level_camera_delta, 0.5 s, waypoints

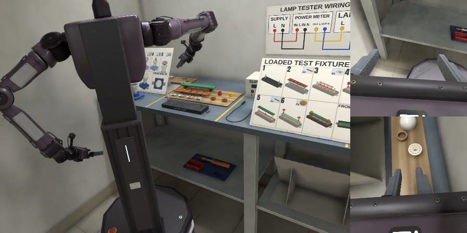R -20 432 1768, -58 69 43, 60 2 80, 26. L -535 695 1164, 40 47 78, 89 0 -46, 110. Base. Camera 1347, -5 42 91, 99 12 0

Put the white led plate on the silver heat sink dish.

R444548566513498513500 L500500500500500500500 B500500500
